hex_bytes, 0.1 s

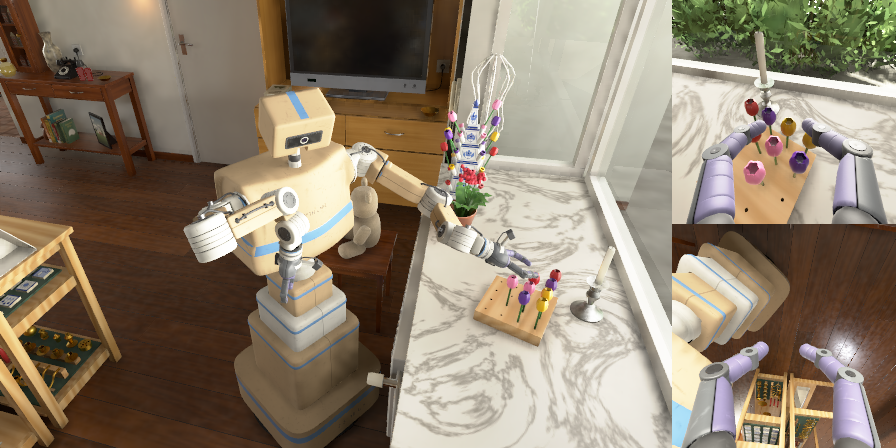R -157 873 943, -14 99 7, -18 5 -98, 36, tips 0 -27 146, 0 26 147. L 555 875 1027, 90 43 -6, -4 -7 -100, 41, tips 0 29 146, 0 -29 147. Base. Camera 1110, -1 56 83, 100 2 0

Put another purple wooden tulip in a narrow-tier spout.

800800800800800800B7480080080080080080076985B7D887A7F37E9ACA800800800800800800800800800
